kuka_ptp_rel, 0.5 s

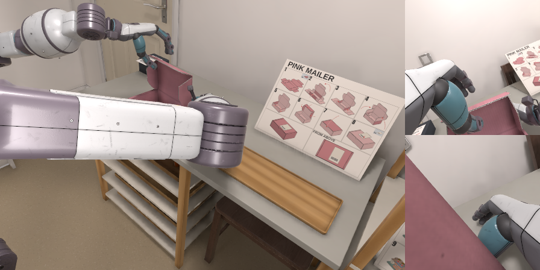R joints 104 32 -108 75 134 9 25, 928 -6 36, 17 86 -47, 98 -19 -1, 112, tips 21 -8 153, 30 124 155, 5 124 155. L joints 81 39 -53 120 18 -66 65, 785 34 261, 45 -29 -85, -87 6 -48, 59, tips 21 -18 153, 30 -98 154, 6 -98 154. Torso joints 417. Base. Camera 135 -665 641, 64 47 -60, 64 -76 9

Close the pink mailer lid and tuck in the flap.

R: PTP_REL {A1 0.21, A2 -0.02, A3 -0.26, A4 0.13, A5 0.20, A6 0.16, A7 -0.04}
R: GRIP(112.0)
L: PTP_REL {A1 8.51, A2 -4.79, A3 0.27, A4 -9.69, A5 17.06, A6 -10.80, A7 -6.04}
L: GRIP(58.5)
